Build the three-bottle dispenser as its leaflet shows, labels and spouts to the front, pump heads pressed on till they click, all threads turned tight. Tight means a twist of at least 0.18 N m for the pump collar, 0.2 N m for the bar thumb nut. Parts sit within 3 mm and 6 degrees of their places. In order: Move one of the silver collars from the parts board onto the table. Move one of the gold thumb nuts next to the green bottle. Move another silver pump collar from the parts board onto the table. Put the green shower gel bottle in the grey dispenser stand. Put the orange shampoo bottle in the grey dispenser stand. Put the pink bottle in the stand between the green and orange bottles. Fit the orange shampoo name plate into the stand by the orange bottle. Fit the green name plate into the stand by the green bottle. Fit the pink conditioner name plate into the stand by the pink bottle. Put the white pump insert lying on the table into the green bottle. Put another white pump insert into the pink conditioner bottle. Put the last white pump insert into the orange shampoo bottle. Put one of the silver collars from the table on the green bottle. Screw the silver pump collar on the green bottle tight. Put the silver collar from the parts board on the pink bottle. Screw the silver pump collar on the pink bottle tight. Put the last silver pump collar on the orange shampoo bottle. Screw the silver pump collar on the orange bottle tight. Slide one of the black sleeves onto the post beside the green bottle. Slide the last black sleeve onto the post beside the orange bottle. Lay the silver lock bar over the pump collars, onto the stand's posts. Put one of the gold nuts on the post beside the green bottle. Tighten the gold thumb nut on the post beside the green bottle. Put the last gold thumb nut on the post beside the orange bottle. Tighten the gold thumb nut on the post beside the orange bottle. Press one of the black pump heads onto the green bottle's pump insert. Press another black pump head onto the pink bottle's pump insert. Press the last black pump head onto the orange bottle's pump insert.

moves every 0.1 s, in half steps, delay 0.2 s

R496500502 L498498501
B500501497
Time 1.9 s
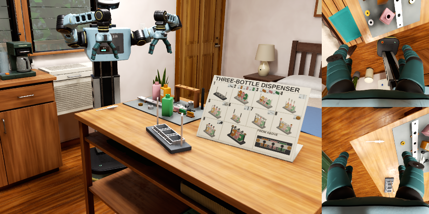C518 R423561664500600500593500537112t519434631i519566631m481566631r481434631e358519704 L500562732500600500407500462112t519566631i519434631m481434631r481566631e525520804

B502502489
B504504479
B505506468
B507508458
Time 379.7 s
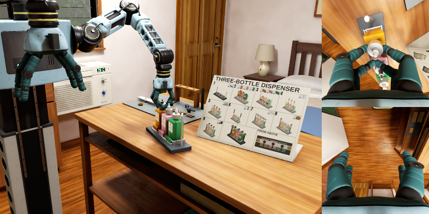C518 R440542411500600500574500567112t519434631i519566631m481566631r481434631e366501424 L504602567500600500599500513024t518520630i519480631m481495625r481505625e462501613

L482498505500606500500
L481498507500608500500
L483498511499608498500
L486498512499608498500e487498509
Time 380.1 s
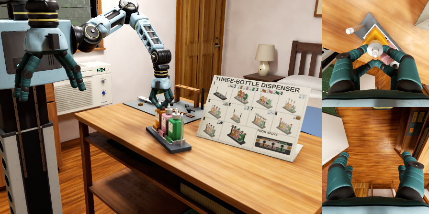C518 R440542411500600500574500567112t519434631i519566631m481566631r481434631e366501424 L501602567500600500590500456024t518520630i519480631m481495625r481505625e461500613

L487498514499606498500e487500509
L489498514500606500500
L491500514500606500500t500471486i500545470
L494500514500602500500
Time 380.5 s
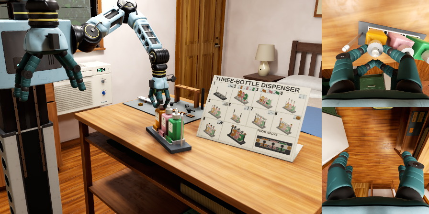C518 R440542411500600500574500567112t519434631i519566631m481566631r481434631e366501424 L499602569500600500550500413024t518520630i519480631m481495625r481505625e459500614

L494498510499574498500
L495498507499544498500
hold
hold
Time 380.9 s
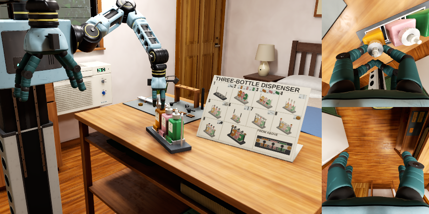C518 R440542411500600500574500567112t519434631i519566631m481566631r481434631e366501424 L499602571500600500502500400024t519520630i519480631m481495625r481505625e458499615

L497498499
L497498499500500500500
hold
Lt500477490i500536480m500520487r500480487
Lt500492497i500514495m500507496r500493496
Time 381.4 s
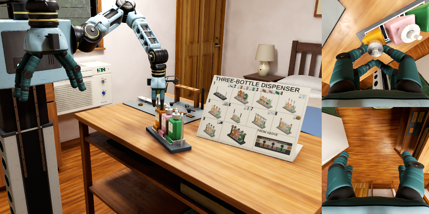C518 R440542411500600500574500567112t519434631i519566631m481566631r481434631e366501424 L499602571500600500497500400024t519520630i519480631m481495625r481505625e457499615

Lt500501500i500499500m500499500r500501500
Lt500503500i500497500m500497500r500503500
Lt500505500i500495500m500496500r500504500
Lt500507501i500494500m500486503r500514503
Lm500484504r500516504
Lt500502501i500498500m500485504r500515504
L497498499500492500500m500490503
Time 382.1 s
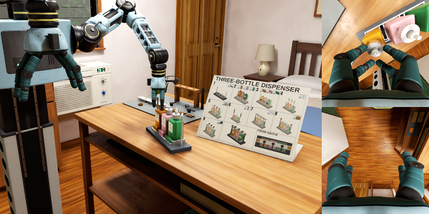C518 R440542411500600500574500567112t519434631i519566631m481566631r481434631e366500424 L499602571500600500497500400035t519525630i519474631m481489626r481511626e457499615

L499490494500456500500r500505502
L500484487500414500500m500497501r500503501
L502476481500382500500e504500498
L505472479500366500500m500499500
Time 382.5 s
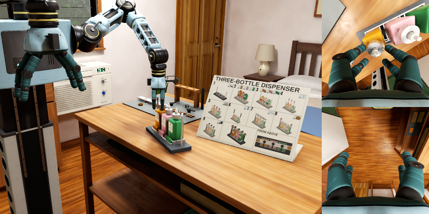C518 R440542411500600500574500567112t519434631i519566631m481566631r481434631e366500424 L499602571500600500503500400039t519528631i519472631m481475631r481525630e458499615

L510476481500360500500m500499500
L514486484500358500500
L517494489500358500500
L519496493500358500500r500501500
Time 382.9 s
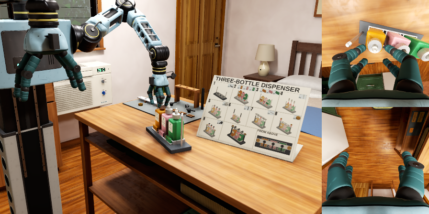C518 R440542411500600500574500567112t519434631i519566631m481566631r481434631e366500424 L500598568500600500565500424039t519528631i519472631m481473631r481526631e458498615

L519498497499358498500
L519498502499358498500e511504494
L519498506499358498500
L518498509500358500500
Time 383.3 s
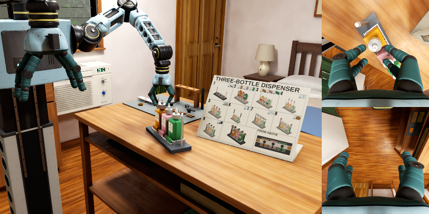C518 R440542411500600500574500567112t519434631i519566631m481566631r481434631e366500424 L503597567500600500600500493039t519528631i519472631m481473631r481527631e460498613

L515498512500358500500
L513498516500358500500
L509498518500358500500
L506500520500364500500e500492496
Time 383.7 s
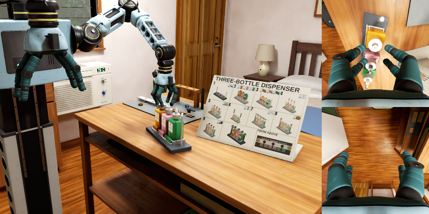C518 R440542411500600500574500567112t519434631i519566631m481566631r481434631e366501424 L506597568500600500576500565039t519528631i519472631m481473631r481527631e462498612

L501516515500402500500
L498530510500444500500
L498528505
L498518501
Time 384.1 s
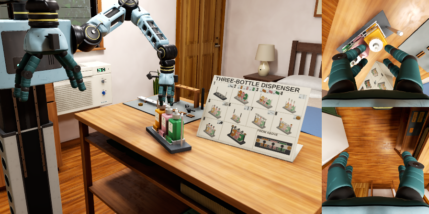C518 R440542411500600500574500567112t519434631i519566631m481566631r481434631e366501424 L508598570500600500513500599039t518528631i519472631m481473631r481527631e462496611

hold
hold
L496498500
hold
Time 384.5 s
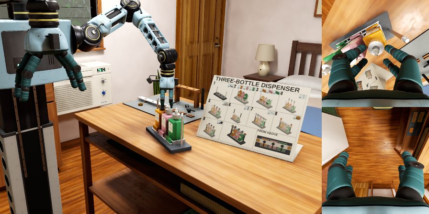C518 R440542411500600500574500567112t519434631i519566631m481566631r481434631e366501424 L508602571499600500503500600039t518528631i519472631m481473631r481527631e464498610

hold
L496498502
L495498503
hold
L495498503
hold
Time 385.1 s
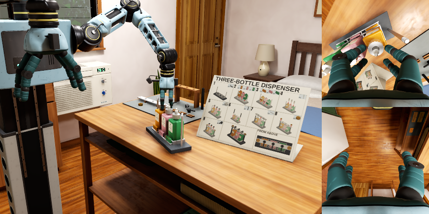C518 R440542411500600500574500567112t519434631i519566631m481566631r481434631e366501424 L508602571500600500503500600039t518528631i519472631m481473631r481527631e464498610

hold
hold
Lt500494500i500506500m500506500r500495500
Lt500488500i500512500m500512500r500489500
Lt500488500i500512500r500489500
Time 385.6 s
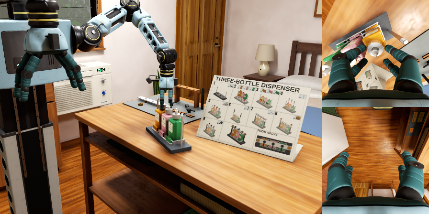C518 R440542411500600500574500567112t519434631i519566631m481566631r481434631e366501424 L508602571500600500503500600039t519527631i519472631m481473631r481527631e463498610

Lt500497499i500506499m500505499r500495499
Lt500487494i500523490m500518492r500481492
Lt500476487i500538478m500531481r500469481
Lt500471485i500542473m500534477r500466477
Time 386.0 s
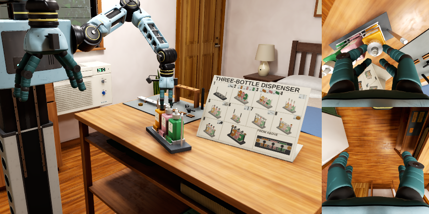C518 R440542411500600500574500567112t519434631i519566631m481566631r481434631e366501424 L508602571500600500503500600027t518521632i519478632m481484630r481517630e463497610

Lt500469484i500544471m500526481r500474482
hold
Li500545470
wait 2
L496498493499532498500
L495498487499562498500
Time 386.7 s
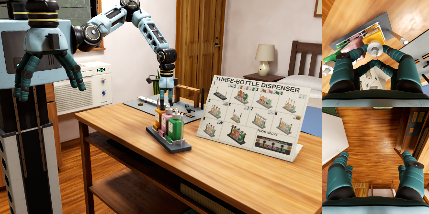C518 R440542411500600500574500567112t519434631i519566631m481566631r481434631e366501424 L508602571500600500503500600024t519519630i519480631m481495625r481505625e463498610

L493498483501588497500
L492498484502598499500
L490498485502602499500
L488498486500604500500
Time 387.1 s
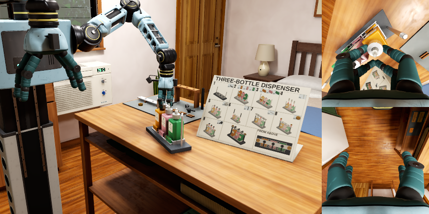C518 R440542411500600500574500567112t519434631i519566631m481566631r481434631e366501424 L507602570500600500528500596024t519519630i519480631m481495625r481505625e463498611

L485498488500604500500
L484498490500604500500
L483500493500602500500
L481500494500602500500
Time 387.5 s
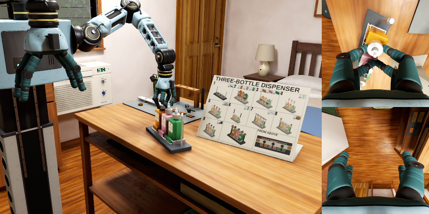C518 R440542411500600500574500567112t519434631i519566631m481566631r481434631e366501424 L506602567500600500576500566024t519519630i519480631m481495625r481505625e464499611

L480500497502602499500
L481498498502604499500e493504508
L480498501502604499500
L481498503500604500500
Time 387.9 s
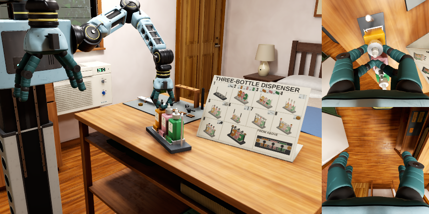C518 R440542411500600500574500567112t519434631i519566631m481566631r481434631e366501424 L504602566500600500599500515024t519519630i519480631m481495625r481505625e463499611

L483498507500602500500
L484498508500602500500
L485498510499604498500
L486500512499604498500
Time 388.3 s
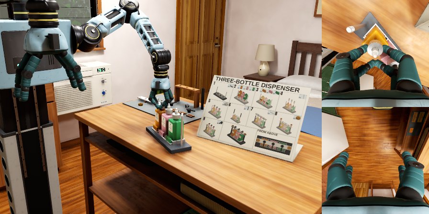C518 R440542411500600500574500567112t519434631i519566631m481566631r481434631e366501424 L501602567500600500591500459024t519519630i519480631m481495625r481505625e462499612

L487500514500604500500
L489498514500604500500
L492498515500604500500
L494498514499598498500
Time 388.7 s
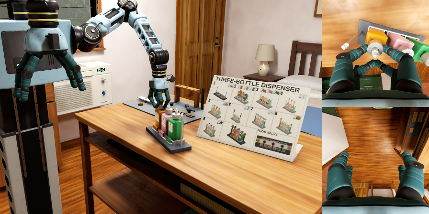C518 R440542411500600500574500567112t519434631i519566631m481566631r481434631e366501424 L499602569500600500555500416024t519519630i519480631m481495625r481505625e460498613

L494498510499572498500
hold
hold
hold
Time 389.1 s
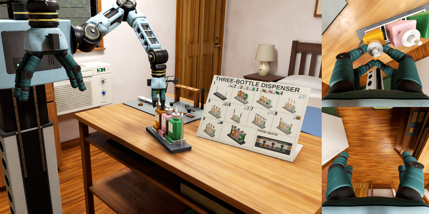C518 R440542411500600500574500567112t519434631i519566631m481566631r481434631e366501424 L499602571500600500505500400024t519519630i519480631m481495625r481505625e458497614

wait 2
Lt500477490i500537480m500520487r500480487
Lt500492497i500514495m500507496r500493496
Lt500501500i500499500m500499500r500501500
Lt500503500i500497500m500497500r500503500
Lt500505500i500495500m500496500r500505500
Lt500508500i500494499m500486503r500514503
Lt500506501i500495500m500484505r500516505
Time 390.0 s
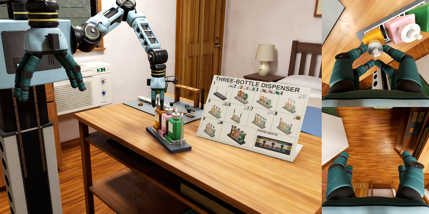C518 R440542411500600500574500567112t519434631i519566631m481566631r481434631e366501424 L498602571500600500498500400029t519522630i519477631m481493626r481507626e458497614

Lt500502501i500498500m500485505r500514505
L497498499500494500500m500490503r500509503e500508504
L499492494500458500500i500501500r500505501
L500482487500414500500r500503500
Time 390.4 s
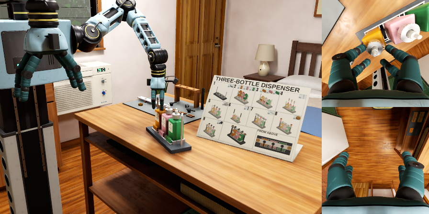C518 R440542411500600500574500567112t519434631i519566631m481566631r481434631e366501424 L498602571500600500498500400041t519529631i519472631m481479630r481521630e458497614

L504474482500382500500m500498500r500502500
L506470481500366500500
L510476481500360500500
L512486485500358500500
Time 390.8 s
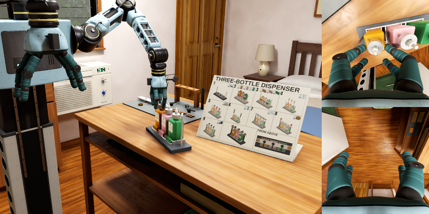C518 R440542411500600500574500567112t519434631i519566631m481566631r481434631e366501424 L499600570500600500533500406039t519528631i519472631m481474631r481526631e458497614

L516494487498358501500e517506493
L519498493498358501500e517508493
L519498497500358500500e516504492
L519498502500358500500e513502491
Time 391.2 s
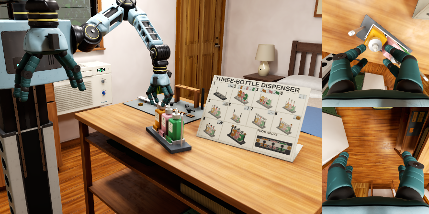C518 R440542411500600500574500567112t519434631i519566631m481566631r481434631e366501424 L501597567500600500589500455039t519528631i519473631m481473631r481527631e459496612

L518498504500358500500e512500492
L518498509500358500500
L515498512500358500500
L513498516500358500500
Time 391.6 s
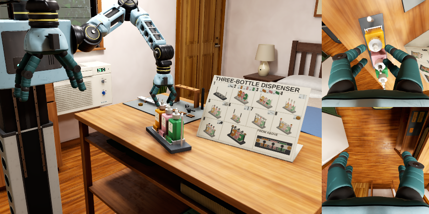C518 R440542411500600500574500567112t519434631i519566631m481566631r481434631e366501424 L505597567500600500595500531039t519528631i519473631m481473631r481527631e461497611

L508498520499358498500
L506502520499364498500
L501516515500400500500
L498530510
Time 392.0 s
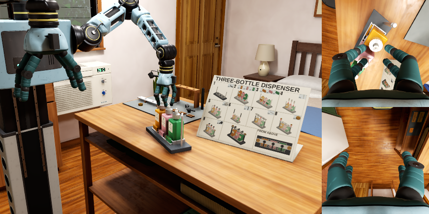C518 R440542411500600500574500567112t519434631i519566631m481566631r481434631e366501424 L507597569500600500545500589039t519528631i519473631m481473631r481527631e462495609

L497528504
hold
L498506501
hold
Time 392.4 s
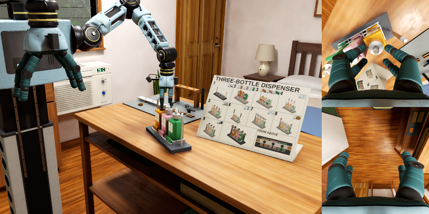C518 R440542411500600500574500567112t519434631i519566631m481566631r481434631e366501424 L508601571500600500503500600039t519528631i519473631m481473631r481527631e464494608

hold
hold
Lt500494500i500506500m500506500r500495500
Lt500488500i500512500m500512500r500489500
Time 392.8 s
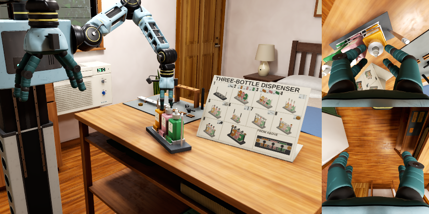C518 R440542411500600500574500567112t519434631i519566631m481566631r481434631e366501424 L508602571500600500503500600039t519528631i519473631m481473631r481527631e465495608

Lt500488500i500512500m500512500r500489500
Lt500493498i500511497m500510497r500490497
Lt500483492i500528487m500523489r500477489
Lt500473485i500541474m500533478r500466478
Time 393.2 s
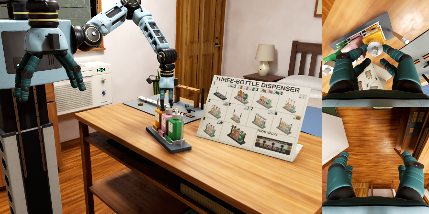C518 R440542411500600500574500567112t519434631i519566631m481566631r481434631e366501424 L508602571500600500503500600027t519521632i519478632m481483631r481517631e465495608

Lm500528481r500472481
Lt500473486i500541473m500523484r500477484
Lt500473486i500542472m500523484
hold
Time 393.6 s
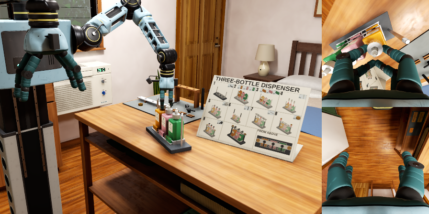C518 R440542411500600500574500567112t519434631i519566631m481566631r481434631e366501424 L508602571500600500503500600024t519519630i519479631m481495625r481505625e465495608

hold
L495498496502528499500
L494498489501558497500e501510506
L493498486502582499500e502516508
L493498486500592500500
L490498485500596500500
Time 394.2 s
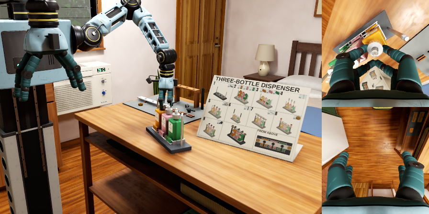C518 R440542411500600500574500567112t519434631i519566631m481566631r481434631e366501424 L508602570500600500520500598024t519519630i519480631m481495625r481505625e465495608

L488498486500598500500
L486498489500598500500
L484498490500598500500
L483498493502598499500
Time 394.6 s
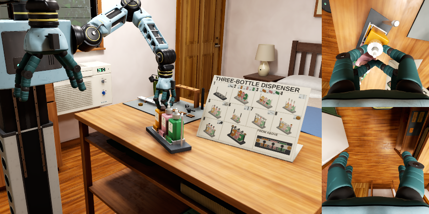C518 R440542411500600500574500567112t519434631i519566631m481566631r481434631e366501424 L507602568500600500567500574024t519519630i519480631m481495625r481505625e465497609

L483498493502598499500
L482498496500598500500
L483498498500598500500
L482498500500598500500
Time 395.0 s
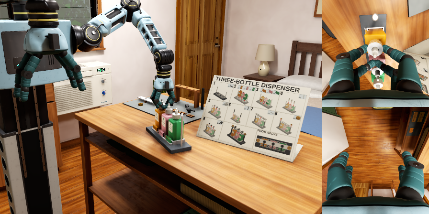C518 R440542411500600500574500567112t519434631i519566631m481566631r481434631e366501424 L504602566500600500596500529024t519519630i519480631m481495625r481505625e464498610

L481500503500598500500
L482500505500598500500
L483498507499598498500
L484498508499598498500
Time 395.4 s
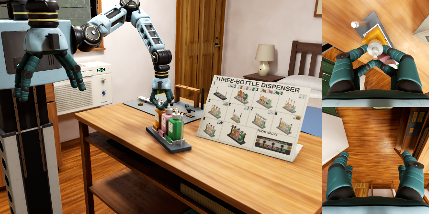C518 R440542411500600500574500567112t519434631i519566631m481566631r481434631e366501424 L502602566500600500597500476024t519519630i519480631m481495625r481505625e463497610

L486498507500594500500
L489498506500568500500
hold
L496498502499516498500
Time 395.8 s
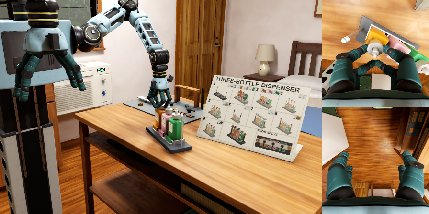C518 R440542411500600500574500567112t519434631i519566631m481566631r481434631e366501424 L500602568500600500572500430024t519520630i519480631m481495625r481505625e461497611

hold
hold
L497498499
hold
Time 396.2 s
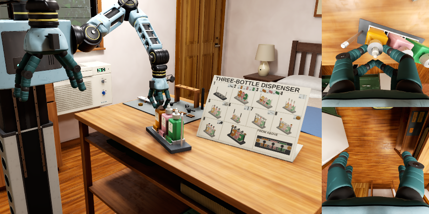C518 R440542411500600500574500567112t519434631i519566631m481566631r481434631e366501425 L499602568500600500563500423024t519520630i519480631m481495625r481505625e461496611

L496498500500508500500
L496498500499516498500
L496498502499522498500
L495498503499524498500e497506506
L495498503500526500500
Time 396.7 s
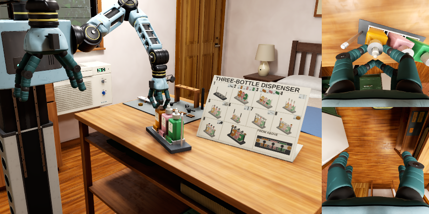C518 R440542411500600500574500567112t519434631i519566631m481566631r481434631e366501424 L499602568500600500560500420024t519520630i519480631m481495625r481505625e461496611

L495498503500526500500
L495498503500526500500
L495498503499526498500
L495498503499526498500
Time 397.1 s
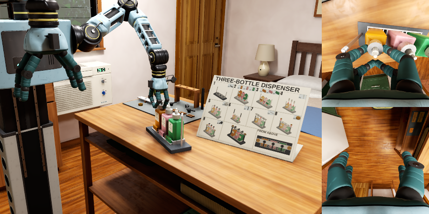C518 R440542411500600500574500567112t519434631i519566631m481566631r481434631e366501424 L499602569500600500548500412024t519519630i519480631m481495625r481505625e460497612

L497498504499526498500
L497498504499524498500
L497498504500524500500
L496498505500526500500
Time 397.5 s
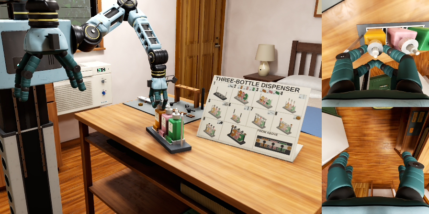C518 R440542411500600500574500567112t519434631i519566631m481566631r481434631e366501424 L499602569500600500535500406024t519520630i519480631m481495625r481505625e460497612

L496498505500526500500
L496498505499526498500
L496498502499526498500
L497498504499526498500
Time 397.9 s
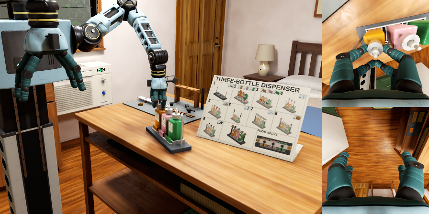C518 R440542411500600500574500567112t519434631i519566631m481566631r481434631e366501424 L498602570500600501522501402024t519520630i519480631m481495625r481505625e460496612

L497498504498526501500
L497498504498526501500t500474487i500542471
L497498504500524500500
L496498502500518500500
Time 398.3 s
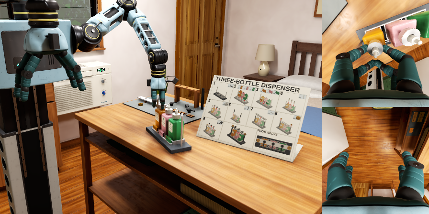C518 R440542411500600500574500567112t519434631i519566631m481566631r481434631e366501424 L498602571501600500509500400024t519520630i519480631m481495625r481505625e459496613

hold
hold
L497498499500500500500
hold
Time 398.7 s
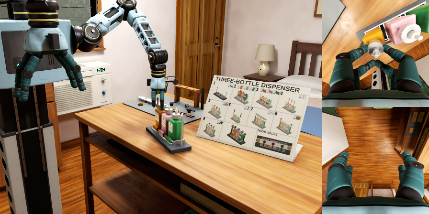C518 R440542411500600500574500567112t519434631i519566631m481566631r481434631e366501424 L498602571500600501499501400024t519520630i519481630m481495625r481505625e459496613

hold
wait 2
L498498501499506498500
L499500503497512499500
L499500503497516499500
